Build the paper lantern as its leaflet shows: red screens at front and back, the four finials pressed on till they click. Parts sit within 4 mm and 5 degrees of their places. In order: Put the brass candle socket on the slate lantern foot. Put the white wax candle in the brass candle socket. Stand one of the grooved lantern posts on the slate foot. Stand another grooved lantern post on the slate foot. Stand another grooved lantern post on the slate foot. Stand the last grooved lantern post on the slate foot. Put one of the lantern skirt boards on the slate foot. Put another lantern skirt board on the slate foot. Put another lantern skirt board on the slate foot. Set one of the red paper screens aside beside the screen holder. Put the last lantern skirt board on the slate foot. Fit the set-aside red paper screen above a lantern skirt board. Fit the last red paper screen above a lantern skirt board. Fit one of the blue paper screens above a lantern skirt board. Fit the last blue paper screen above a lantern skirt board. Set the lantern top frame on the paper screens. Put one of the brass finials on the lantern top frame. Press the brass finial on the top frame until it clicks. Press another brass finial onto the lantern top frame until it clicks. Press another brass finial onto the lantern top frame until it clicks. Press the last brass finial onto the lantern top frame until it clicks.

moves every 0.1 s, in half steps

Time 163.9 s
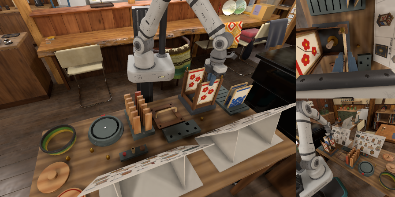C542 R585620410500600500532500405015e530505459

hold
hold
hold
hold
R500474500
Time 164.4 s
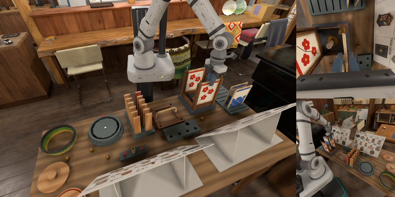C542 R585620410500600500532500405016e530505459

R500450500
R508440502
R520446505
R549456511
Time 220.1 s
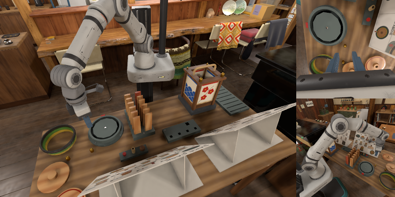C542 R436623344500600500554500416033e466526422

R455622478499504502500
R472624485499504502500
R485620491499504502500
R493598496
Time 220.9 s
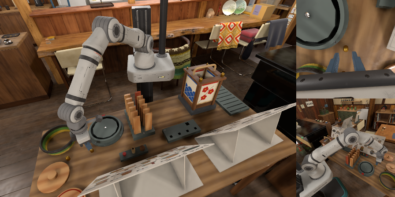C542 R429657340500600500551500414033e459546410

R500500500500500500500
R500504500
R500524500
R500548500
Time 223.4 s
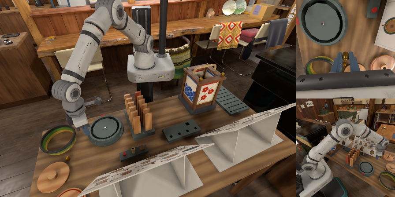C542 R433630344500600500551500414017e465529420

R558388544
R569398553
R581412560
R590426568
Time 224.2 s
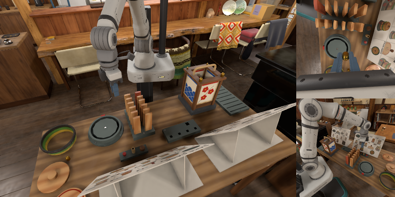C542 R469599370499600500551500414017e486500453

R610490582
R610496582
R610500582
R611502580
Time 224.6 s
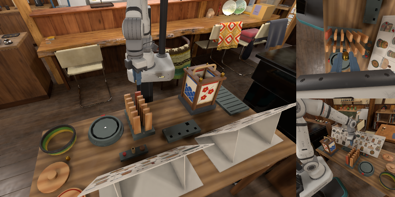C542 R492597388499600499551500414017e493495469

R612502581
R611500583
R611500583
R611500583
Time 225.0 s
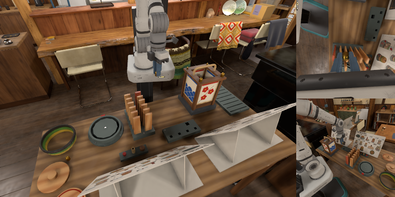C542 R512598403499600499551500414017e496493483

R611500583
R611502583502500497500
R611502583
R610500582
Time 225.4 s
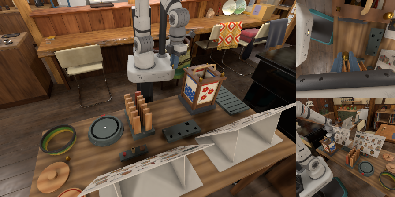C542 R538598422499600499551500414017e495492490

R606502580
R599506573
R575514554
R548522536
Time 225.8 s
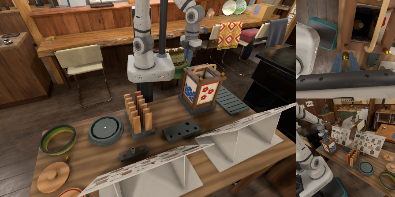C542 R557599437499600499551500414017e497492489

R525522517
R509514505
R502506501
hold
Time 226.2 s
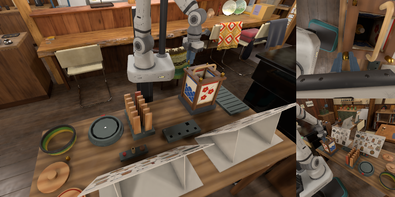C542 R560602439500600500551500414017e499492487

R500502500
hold
hold
R494504494
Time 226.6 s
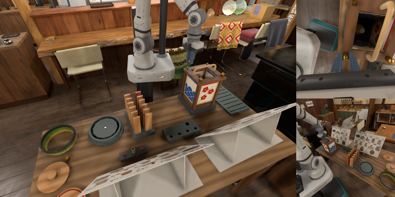C542 R560602439500600500551500414017e500492487

R490510489
R490514489
R493514491
R496512495
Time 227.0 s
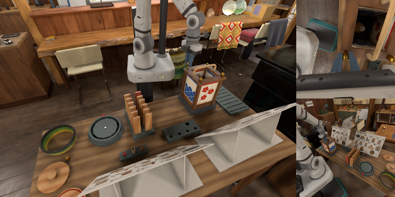C542 R558605437500600500551500414017e501493486

R499512497
R500516500
R500518500
R500518500
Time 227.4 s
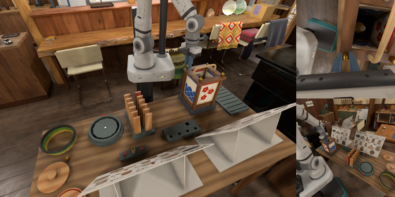C542 R558608437500600500551500414017e502493484

R500518500
R499518502
R500520500
hold
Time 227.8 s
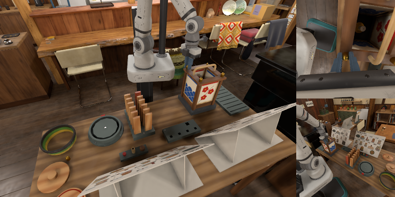C542 R558609437500600499551499414017e503493483

hold
R499514502
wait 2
R500508500
R500502500
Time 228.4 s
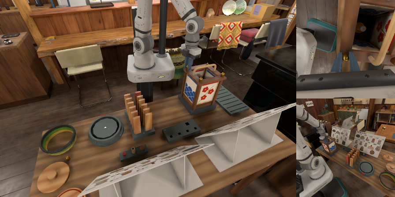C542 R558610437500600500551499414017e503493483

R500496500
R500492500
hold
hold
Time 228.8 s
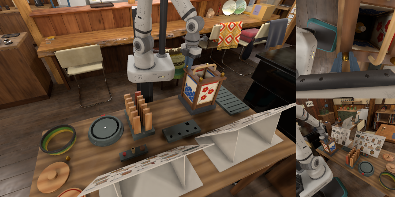C542 R558609437500600500551500414017e503493484

hold
hold
R499502502
R499504502
R500504500
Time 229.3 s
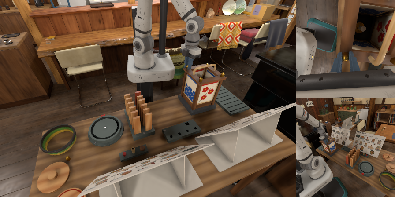C542 R558610437500600500551500414017e503493484

hold
hold
R500500500500500500513
hold
hold
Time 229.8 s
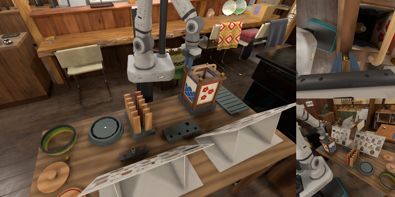C542 R558610437500600500551500414021e503493483

hold
hold
hold
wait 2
R500474500
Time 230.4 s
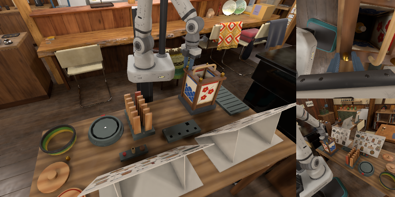C542 R558610437500600500551500414030e503493483

R497450498500502500503
R481448489500508500500
R462462475500514500500
R433480453502524501500
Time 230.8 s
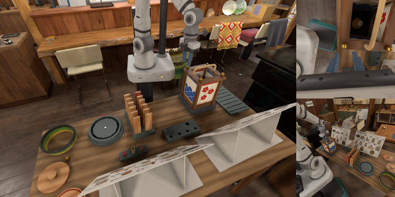C542 R553600433500600500545500411033e497492488

R408492436500530500500
R393498426500534500500
R387500423499536502500
R386500422499536502500
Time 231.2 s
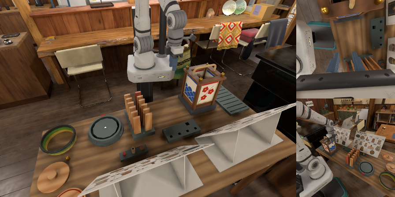C542 R530599418501600500521500402033e495492489

R387502421499536502500
R386502422499536502500
R386502422498538503500
R387500423500538504500
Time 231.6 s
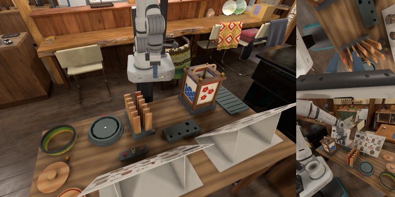C542 R510599404501600500497500400033e495493481

R387500421501536503500
R387502421499536502500
R386502422499536502500
R386502422499536502500
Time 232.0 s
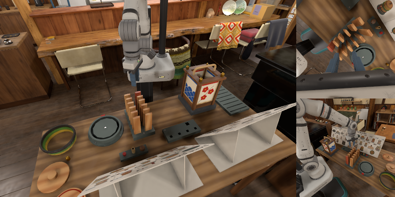C542 R486599388501600501471501404033e492495468

R386502422499536502500
R387502423499536502500
R387502423499538502500
R387504423499538502500
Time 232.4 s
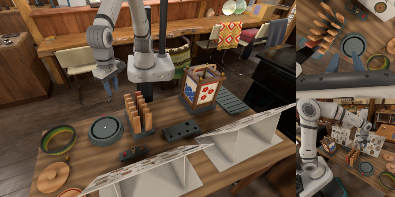C542 R460599369501600500444501417033e483501452

R387506421499536502500
R388510422501536503500
R389518424501536503500
R391530425499536502500
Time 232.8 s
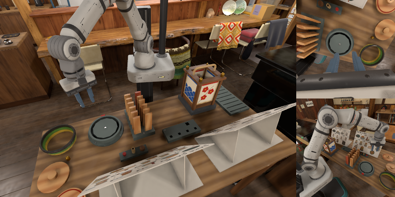C542 R436602353500600501424501435033e471512436

R393540426497536501500
R398554429499538502500
R405570434499538502500
R417588441500536500500
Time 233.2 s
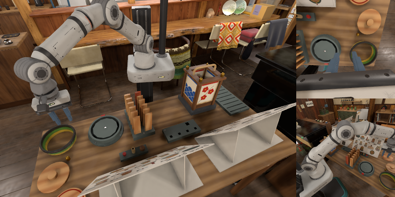C542 R415614339500600501409500458033e458531421

R429602448500536500500
R441616458499536502500
R457624467497536501500
R473628479497536501500
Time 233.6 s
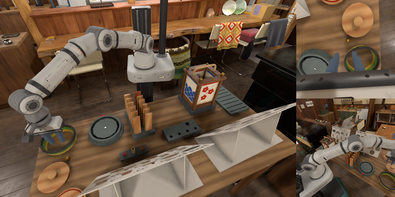C542 R404638331501600501401501483033e448555410

R484624488499534502500
R492600493499524502500
R498570496499512502500
R501536498
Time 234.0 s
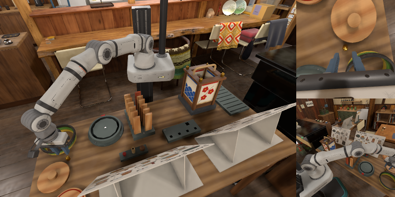C542 R402657330500600500400500498033e446569407

R503512499500502500500
hold
hold
R500524500
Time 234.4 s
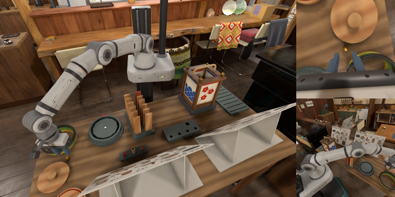C542 R402657330500600500400500498033e446570406

R501548498
R501558498
R500548500
R499528502
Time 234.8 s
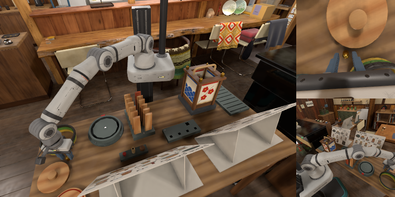C542 R402668330500600501400500498033e445577405

hold
R500500500
hold
R500500500500500500467
R500500500
hold
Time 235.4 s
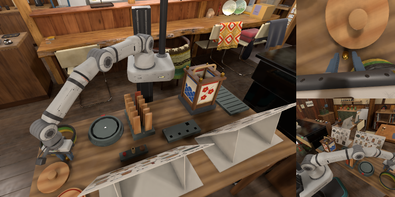C542 R402669329500600501400500498029e445578405

hold
hold
hold
R500494500
